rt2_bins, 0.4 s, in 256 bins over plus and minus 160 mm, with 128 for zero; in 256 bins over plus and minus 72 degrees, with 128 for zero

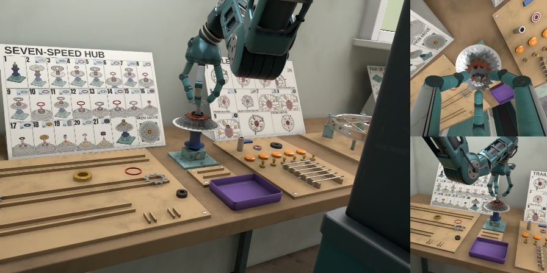R 563 -164 174, 0 0 -100, -92 -39 0, 44, tips 0 -29 151, 27 15 152, -27 15 152. Base. Camera -198 317 367, 79 -53 -32, -52 -84 11

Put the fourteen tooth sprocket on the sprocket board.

0 128 128 143 128 128 128 205 128 128 128 128 128 128 128 128 128 128 128 128
